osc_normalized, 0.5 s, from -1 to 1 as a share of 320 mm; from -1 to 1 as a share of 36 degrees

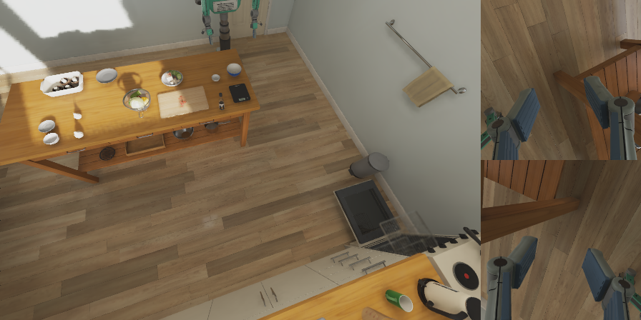R 463 -270 862, 45 3 -89, -89 -7 -45, 46. L 464 271 860, 45 -4 -89, 89 -7 45, 46. Base. Camera 2457 -567 2128, -34 14 -93, 29 96 4

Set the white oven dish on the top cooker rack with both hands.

[0.000, -0.001, 0.000, 0.000, 0.000, 0.000, 0.20, 0.000, -0.001, 0.000, 0.000, 0.000, 0.000, 0.21, 0.000, -0.422, -0.001]
